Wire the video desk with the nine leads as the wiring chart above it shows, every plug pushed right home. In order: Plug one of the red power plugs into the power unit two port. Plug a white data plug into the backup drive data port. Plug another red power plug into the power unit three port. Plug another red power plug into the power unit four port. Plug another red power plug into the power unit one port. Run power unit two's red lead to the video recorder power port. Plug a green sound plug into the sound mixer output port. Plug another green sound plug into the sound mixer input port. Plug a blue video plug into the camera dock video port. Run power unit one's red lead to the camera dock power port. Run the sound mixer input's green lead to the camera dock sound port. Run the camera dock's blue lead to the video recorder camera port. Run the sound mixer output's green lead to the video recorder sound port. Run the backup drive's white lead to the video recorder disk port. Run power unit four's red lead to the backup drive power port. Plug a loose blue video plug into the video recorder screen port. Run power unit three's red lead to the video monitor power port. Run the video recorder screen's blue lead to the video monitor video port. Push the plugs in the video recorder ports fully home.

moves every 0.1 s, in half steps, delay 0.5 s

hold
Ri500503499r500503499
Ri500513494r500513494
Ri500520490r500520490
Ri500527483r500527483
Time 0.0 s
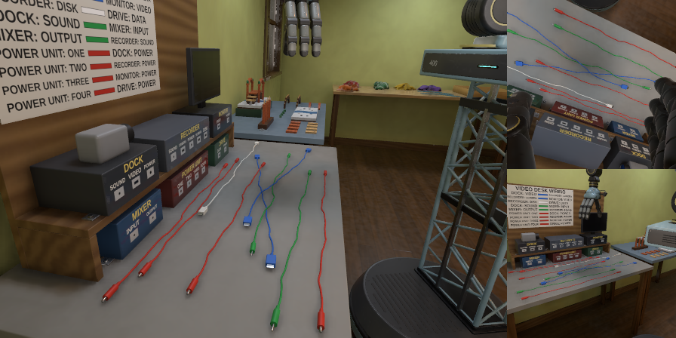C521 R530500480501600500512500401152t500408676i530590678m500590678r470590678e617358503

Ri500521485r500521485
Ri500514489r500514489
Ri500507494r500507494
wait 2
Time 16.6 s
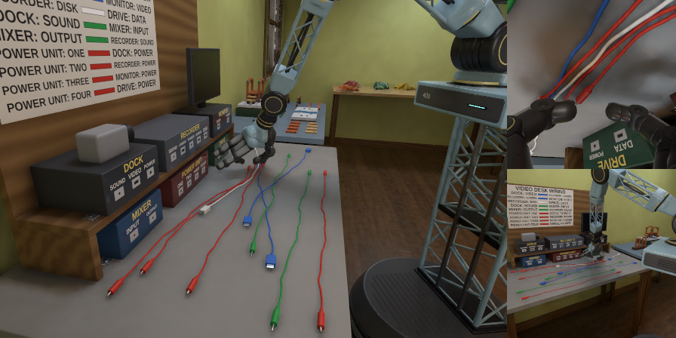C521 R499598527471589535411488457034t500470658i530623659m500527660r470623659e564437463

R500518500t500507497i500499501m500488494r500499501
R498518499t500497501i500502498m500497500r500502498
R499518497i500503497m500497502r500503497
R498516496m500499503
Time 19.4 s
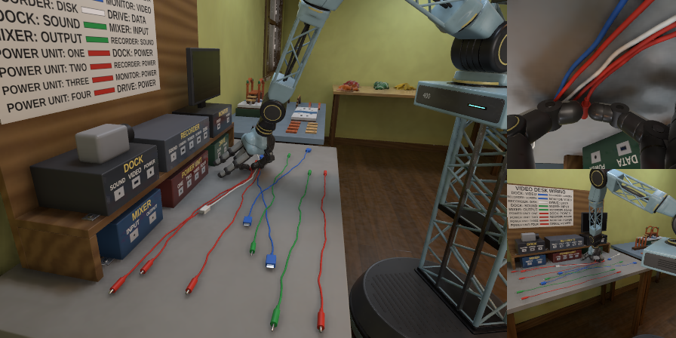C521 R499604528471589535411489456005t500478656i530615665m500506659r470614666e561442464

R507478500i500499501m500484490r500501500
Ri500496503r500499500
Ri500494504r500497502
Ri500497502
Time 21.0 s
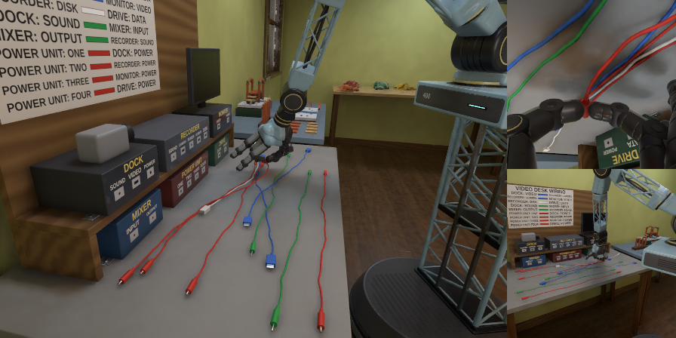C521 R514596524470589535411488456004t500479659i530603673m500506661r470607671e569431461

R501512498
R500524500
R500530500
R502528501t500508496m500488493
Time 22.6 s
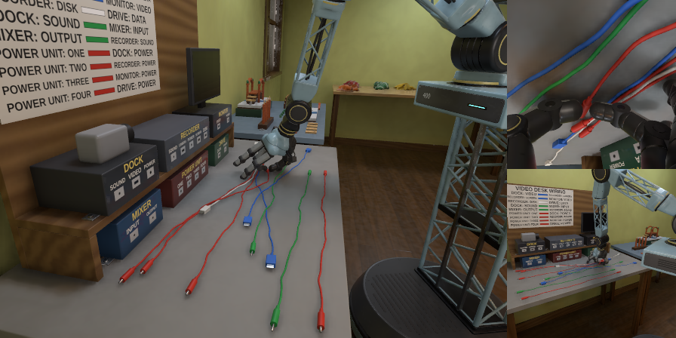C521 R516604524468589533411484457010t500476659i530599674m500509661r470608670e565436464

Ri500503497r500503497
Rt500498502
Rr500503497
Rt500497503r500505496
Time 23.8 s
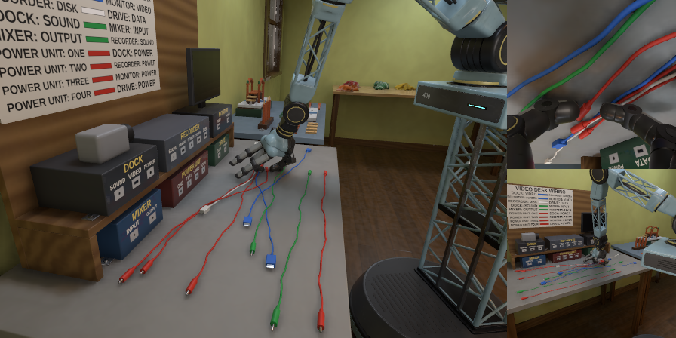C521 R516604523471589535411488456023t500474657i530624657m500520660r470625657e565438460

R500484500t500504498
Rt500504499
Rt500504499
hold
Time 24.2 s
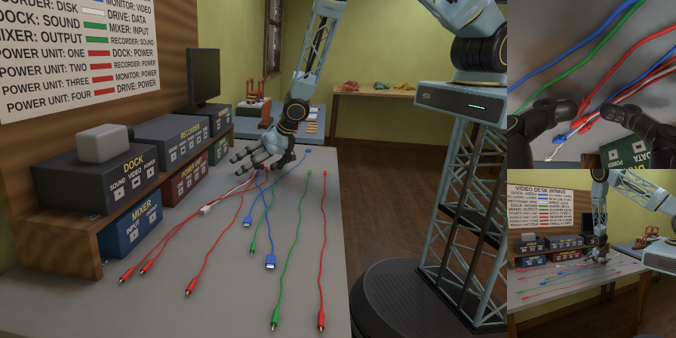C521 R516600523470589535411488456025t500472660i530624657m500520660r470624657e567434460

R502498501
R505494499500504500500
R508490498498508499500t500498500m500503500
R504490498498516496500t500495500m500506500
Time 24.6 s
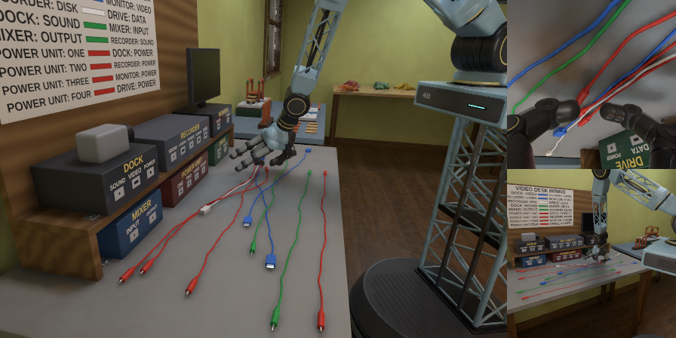C521 R515598523470589535411488456022t500475658i530624657m500520660r470624657e568432460

R499494502498524496500t500494500m500507500
R497498501498530496500
R500498500498532496500
R500496500497532498500
R497496501497528498500
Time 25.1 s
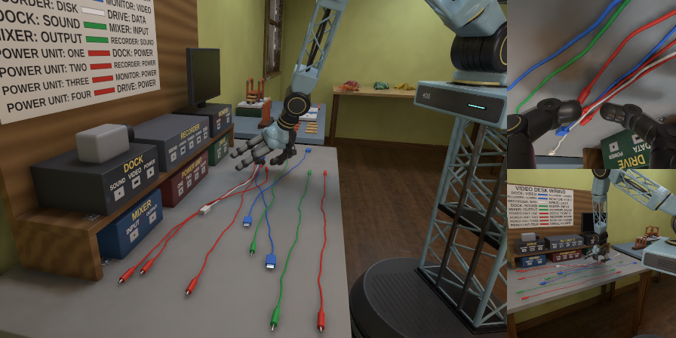C521 R517597523472589536409488460023t500476658i530624657m500522660r470624657e569431459

R498508499497522498500
R499518502498514499500e492526486
hold
R500506500
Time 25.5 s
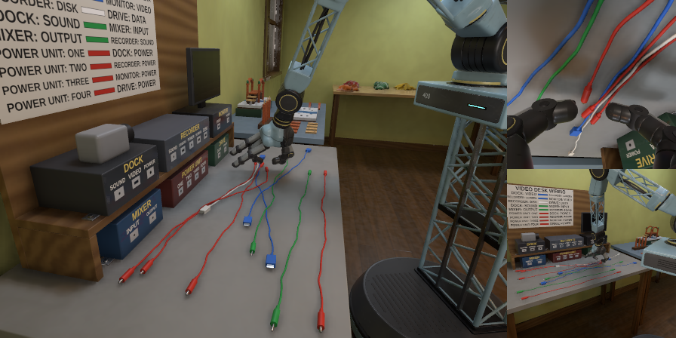C521 R517596523481590538403490478033t500471658i530624657m500527660r470624657e570434454

R500500500500500500500
hold
R500502500t500503500m500498500
R498514503t500506500m500495500
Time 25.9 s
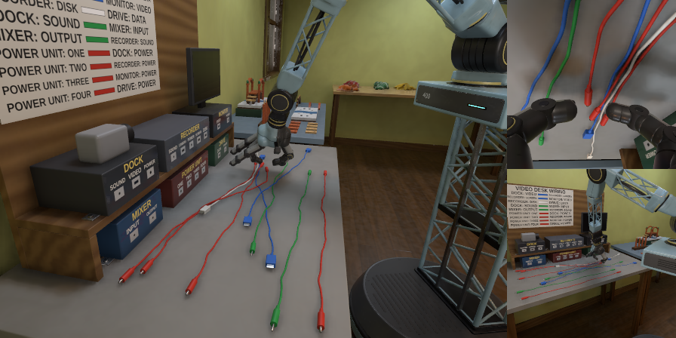C521 R516598523489592539401490495034t500471658i530624657m500528660r470624657e569438450

R497528505
R497534505m500495500
R501528503t500502500m500495500
R502518501t500502500
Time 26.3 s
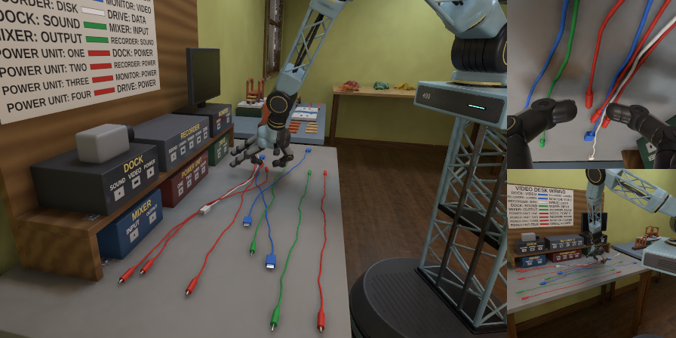C521 R517599523489592539401490495034t500471658i530624657m500528660r470624657e569439450

R500510500t500502501m500496500
R498510499t500502501m500495500
R497512498t500502502m500495500
Rt500502502m500495500
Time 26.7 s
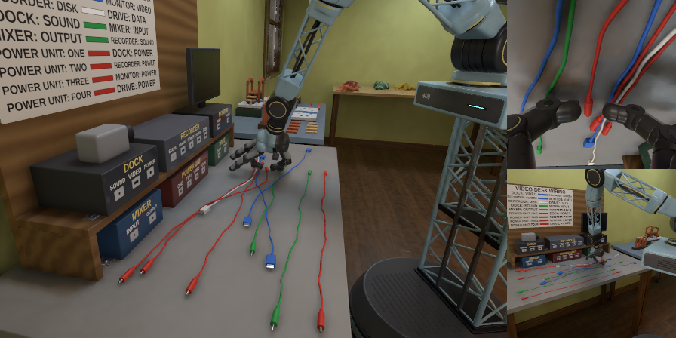C521 R516604524489592539401490495023t500476658i530624657m500522660r470624657e566444451

Rt500502502m500495500
Rt500502502m500495500
Rt500502502m500498500
Rt500503502m500501500
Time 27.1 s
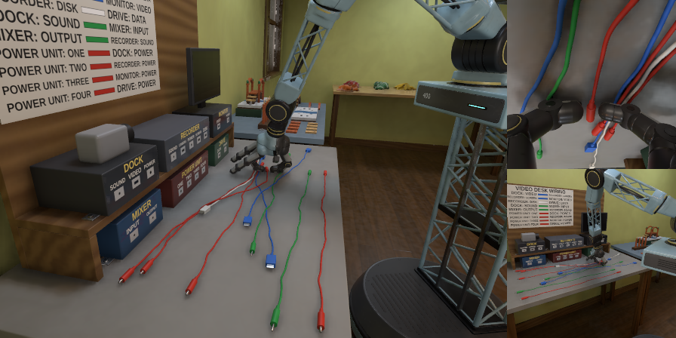C521 R517605524490592539401491495015t500479656i530624657m500517660r470624657e565444451

Rt500501501i500500501m500495497
Rt500507497i500496504m500483490r500495505
Rt500513493i500493506m500473482r500493506
Rt500516492i500493506m500472480r500493506
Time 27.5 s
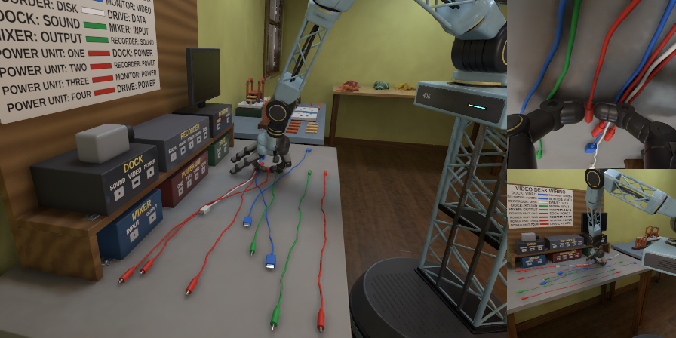C521 R517605524490592539401491495007t500481656i530624657m500511660r470624657e565444451

Rt500517492i500492506m500471479r500492506
Rt500518491i500492506r500492506
Ri500492506m500471478r500492506
R498510499500502500500i500492506r500492505
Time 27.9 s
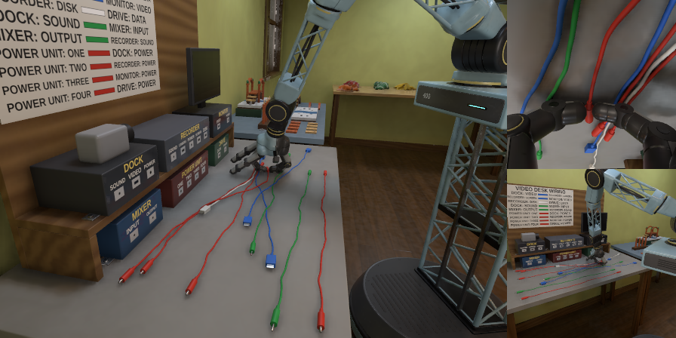C521 R517605524490592539401491495005t500482655i530623659m500510659r470622659e565444451

hold
R498502499i500492506r500495503
R500494500r500494503
R499484502i500492505r500494503
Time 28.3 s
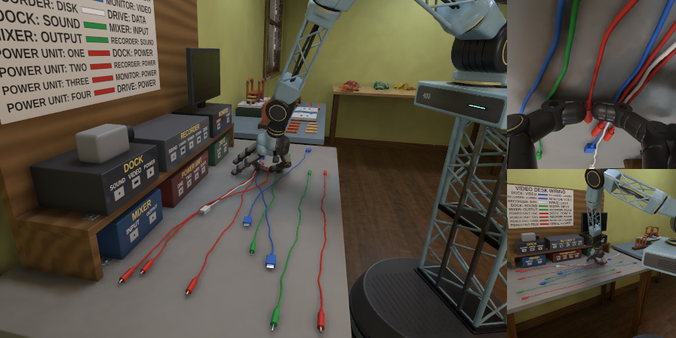C521 R516605524489592538401490495005t500482656i530617663m500510660r470612667e565444452

R502472501i500492505
R502458501t500516490i500492505m500472478r500495502
R502452501t500513492i500492505m500476483r500493503
R500466500t500509494i500492505m500481487r500492504
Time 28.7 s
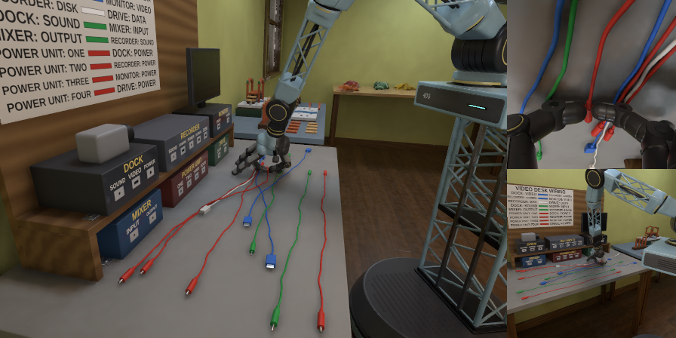C521 R516605524489592538401490495004t500482656i530615665m500510661r470605671e565443452

Rt500507496m500485490r500493503
Ri500498501r500497501
Ri500501499r500501499
R500496500500498500500
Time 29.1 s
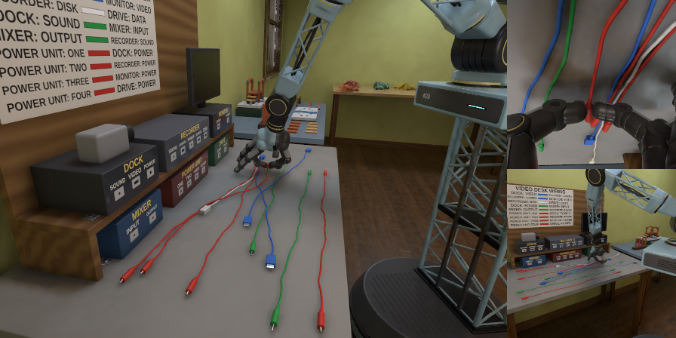C521 R516598524489592538401490496004t500483657i530605672m500510661r470598675e569437451

R497480498500494500500
R496466495500490500500i500499500r500502499
R491462483499480502500
R485470473499470502500i500498501m500485491
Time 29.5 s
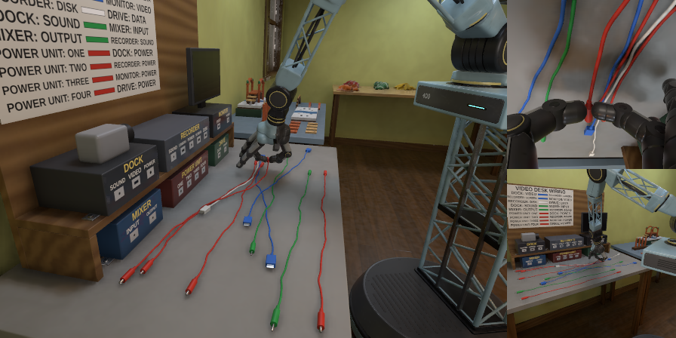C521 R516595524489592538401490496004t500482657i530599676m500510661r470591678e570436450

R478482467499464502500t500509495i500497501m500484489
R475492463499462502500t500511494m500481487
R471498458499462502500t500512493m500478485
R470500455499464502500t500514491i500499500m500475482
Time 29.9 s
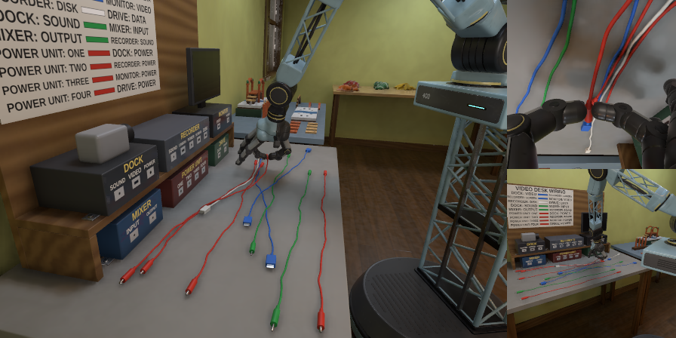C521 R516591523487592538401490490004t500482657i530599675m500510661r470593677e573430452

R468498452498464503500t500516490m500473480
R463492449496464502500t500518488m500471477
R456480445497464501500
R449470436497462501500t500519488m500469477
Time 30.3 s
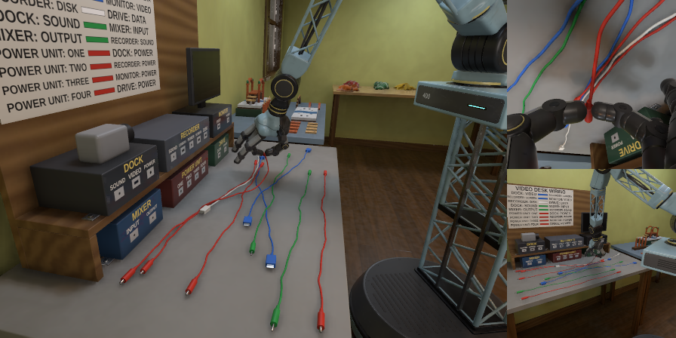C521 R511587517478592533406489468004t500482657i530596676m500510661r470594676e575425456

R447468428496462502500
R449474427496464502500
R458494432497464501500
R468514436497462501500
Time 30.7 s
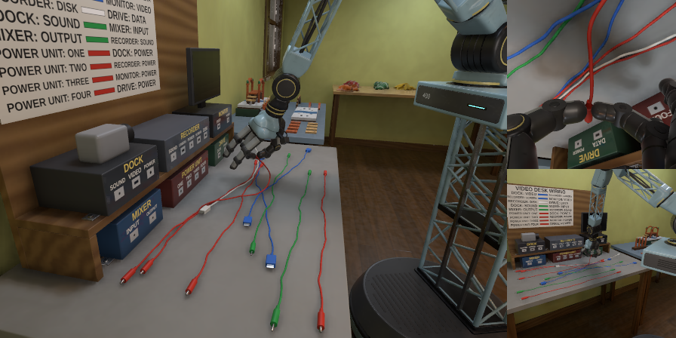C521 R503586505468592524420488441004t500482657i530595676m500510661r470594676e575421463

R475530442495462501500
R478540446495464501500
R478548453496464500500
R474550457496462500500
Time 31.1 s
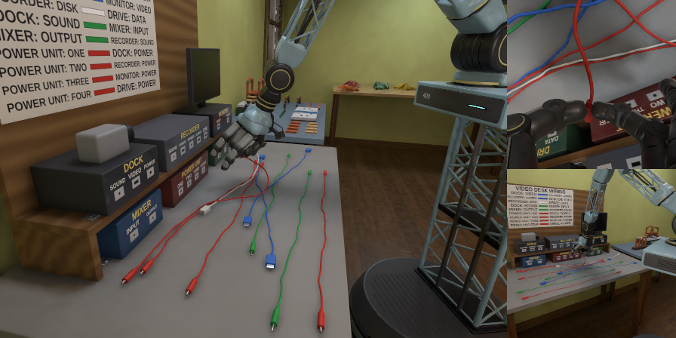C521 R492581490462592514439486422004t500482657i530595676m500509661r470594676e576418469

R459550467496462500500
R446546478496466500500
R441532494497478501500
R447516509
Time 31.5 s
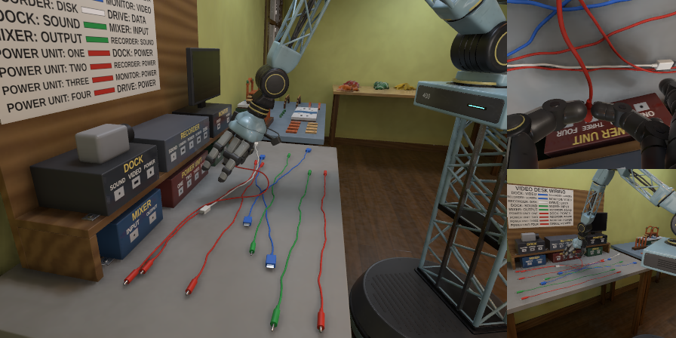C521 R486588478461592501462485409004t500482657i530595676m500509662r470594676e569424478

R467504509497498501500
R488504505t500518488i500499501m500471478
Rt500515491i500496502m500475483r500497502
R501500498499500502500t500512493i500493503m500480487r500494503
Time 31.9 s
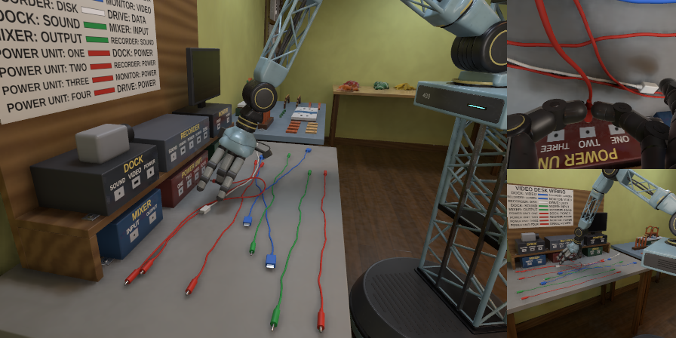C521 R477597471463592490486484402004t500482657i530595676m500509662r470594676e560435492

Rt500510495i500496501m500484490r500496502
Ri500501500r500500499
R499498502t500510494i500503499r500503499
R486500508
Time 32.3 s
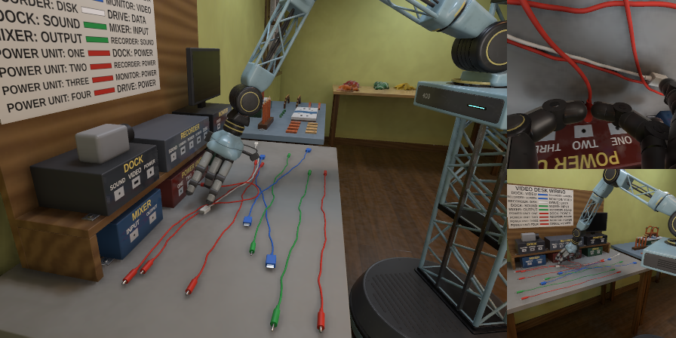C521 R471599472463592489488483402004t500482657i530594676m500509662r470594676e559438496

R471500514499500502500i500502499r500503499
R469502514
R474502508
R480500502
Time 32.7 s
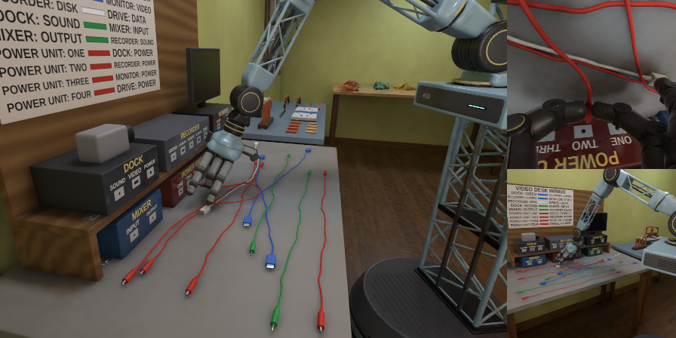C521 R471599472462592488489483402004t500482658i530590678m500509662r470590678e559438496

R486498504
R488498505
R488498505t500511493i500501500m500483489
R487498502t500513492m500480486
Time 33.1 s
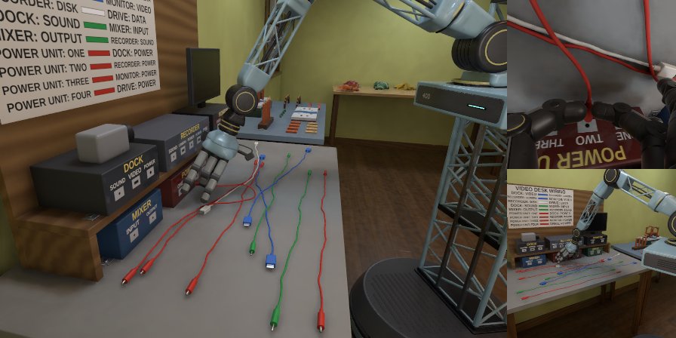C521 R467599474462592488489482402004t500482658i530593677m500509662r470593677e557441499

R488496500t500515491m500477484
R488496500501498503500t500517489m500474481
Rt500518488m500472479
Rt500520486m500469476
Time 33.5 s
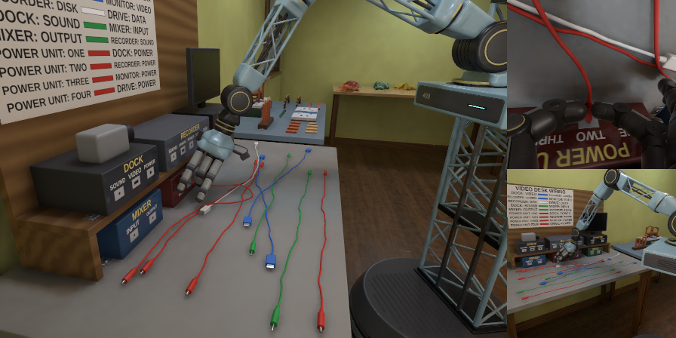C521 R463599475462592488489482402004t500482658i530594677m500509662r470594677e556443500

hold
R493498500500500500500t500516490m500476483
R495498501t500505497m500491495
R499498502t500499500m500500501
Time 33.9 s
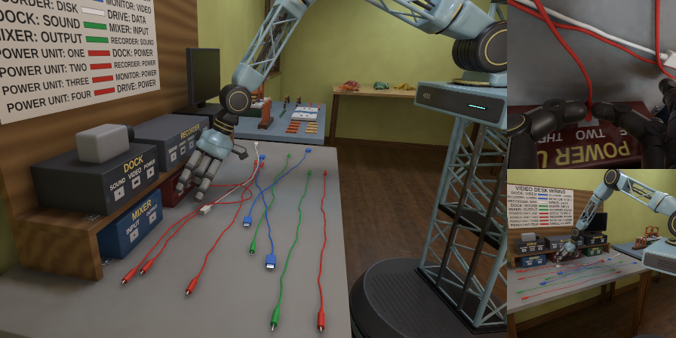C521 R463599475461591488490483402004t500482658i530595677m500509662r470594677e556443500

Rm500501500
R499500502t500499500
Rt500498500m500502500
Rt500496500m500504500
Rt500494500i500510495m500509499r500509496
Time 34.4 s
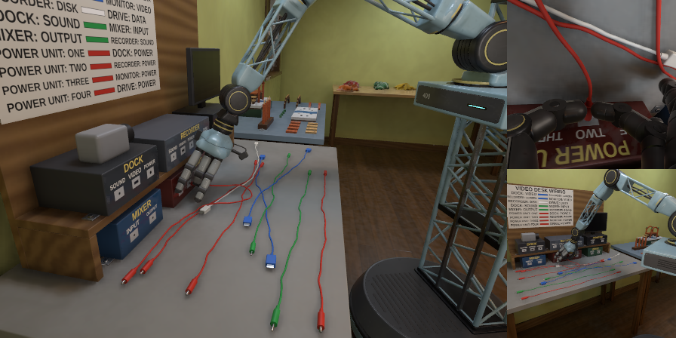C521 R463599475462591488490483402004t500482658i530595677m500509662r470594677e557443500

Rt500494500i500517491m500510499r500516492
Rt500497500i500517490m500507499r500519489
Rt500499500i500514490m500503499r500516489
Rt500502500i500511492r500512491
R500504500500490507500i500511491r500510492
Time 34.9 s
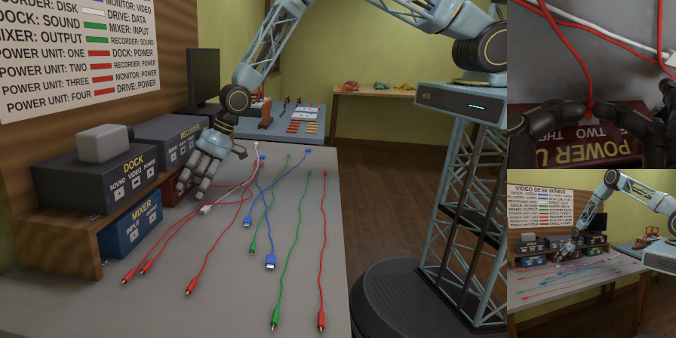C521 R462599475461591488490483402010t500479658i530595677m500512662r470595676e556443501

R500510500503480515500t500503500i500508493m500498500r500507494
R502514501501474519500t500505500m500495500
R501512498501474519500
R501506503499484513500t500504500m500495500r500501499
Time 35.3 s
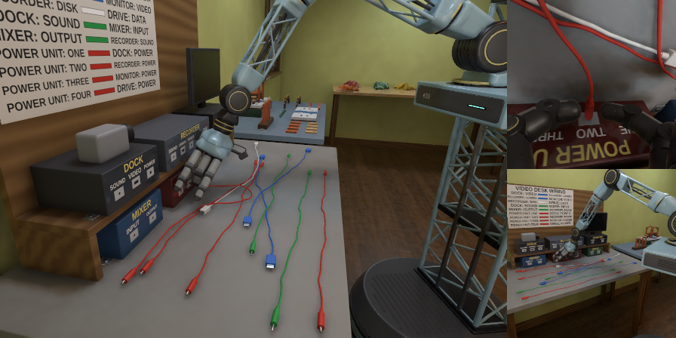C521 R462599475461591488490483402022t500475658i530615665m500520660r470616664e556443501

Rt500503500m500495500
Rt500503500m500495500
R497500501t500502498i500503497m500495497r500499501
Rt500509494i500500499m500484490r500494505
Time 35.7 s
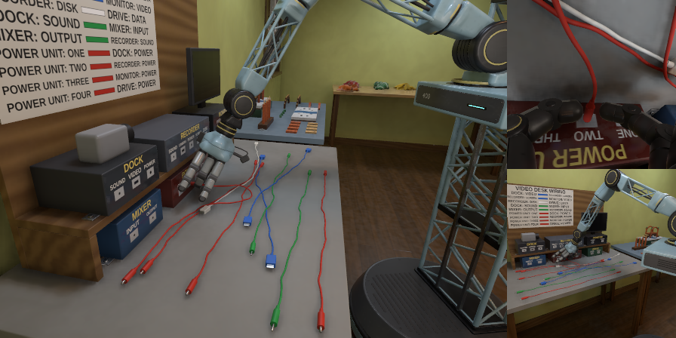C521 R462600475455588484503483401017t500478658i530621660m500519660r470623658e556444504

Rt500516489i500497503m500475481r500493506
R497500501t500517489i500494505m500473480r500492506
Rt500518490i500494505m500473482r500492506
R498498499i500493505r500492506
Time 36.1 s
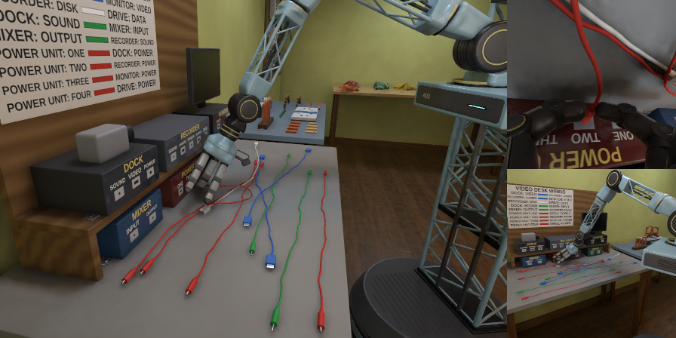C521 R462601475452585480511484402009t500482658i530621660m500514661r470624657e556445508

Rr500492505
Ri500496503r500492505
Ri500495503r500492505
Ri500497502r500492505
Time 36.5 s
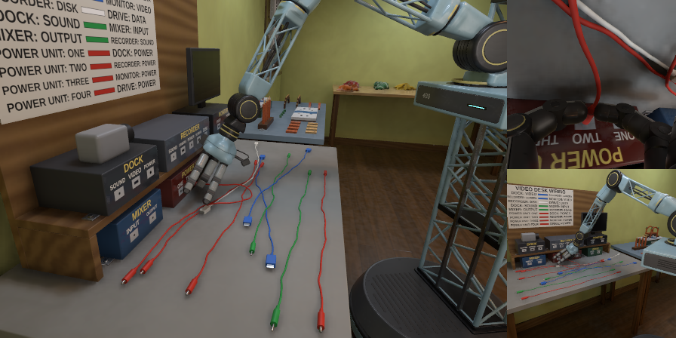C521 R462601475452585480511483402005t500484656i530616665m500512658r470616664e556445508

R498500496500508500500r500492504
R497500494500516500500i500498501r500494503
R495500493501518503500
R494500494501514503500m500472481r500496502
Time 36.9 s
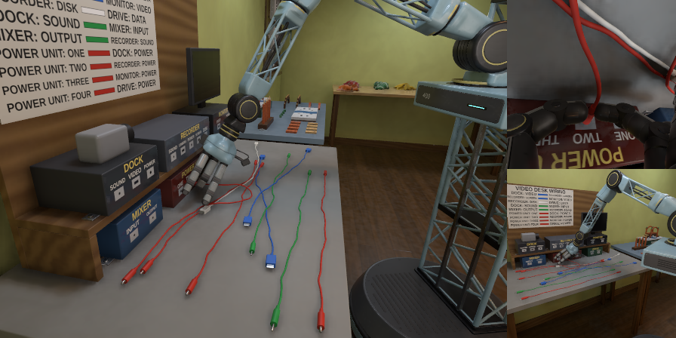C521 R462601475452585480511483402005t500484656i530609669m500512659r470607670e556445508

R490498497502508501500i500498501
R484498500
R481498501i500497501
R478498501
